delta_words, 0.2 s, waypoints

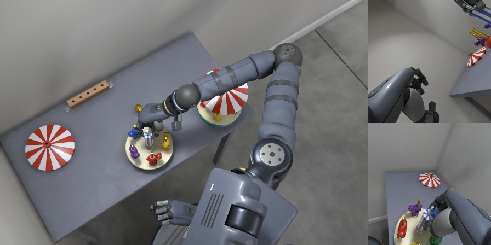R -66 1248 424, -9 94 -34, -99 -4 16, 9, tips 15 31 124, 15 66 125, 7 45 63, -10 42 56, -22 42 51. L -36 1286 171, -79 60 -15, 62 75 -24, 25, tips 16 -19 107, 17 -75 107, 6 -43 74, -10 -40 66, -21 -39 59. Base. Camera 2216, 4 94 35, 100 -4 0

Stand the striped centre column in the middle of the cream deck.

R down 18 tipaway 0 close 9t501514496i502486496m500500500r500500500l501499500 L right 0 close 1t500499500i500500500m500500499r500500500l500500500 B500500500
